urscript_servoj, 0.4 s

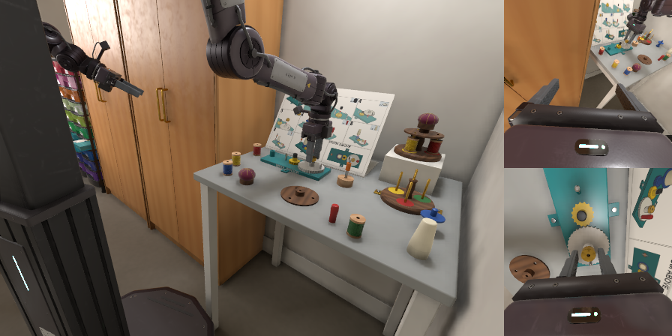R joints 12 7 27 65 -6 -78 92, 460 -433 58, 0 0 -100, 91 -41 0, 37. L joints -31 71 -17 115 -10 14 -139, 372 195 226, 49 -72 -49, -80 -59 8, 110. Torso joints 946. Base. Camera -342 -480 347, 87 29 -40, 33 -94 5
servoj([0.2027, 0.1301, 0.4773, 1.1286, -0.1022, -1.3619, 1.6052]) # right
rq_move(169) # right
servoj([-0.5471, 1.2383, -0.3035, 2.0056, -0.1801, 0.2518, -2.4328]) # left
rq_move(0) # left
set_torso([0.946])
set_base([0.000, 0.000, 0.0000])

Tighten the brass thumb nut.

servoj([0.1921, 0.2190, 0.4375, 1.0921, -0.4853, -1.3265, 1.1468]) # right
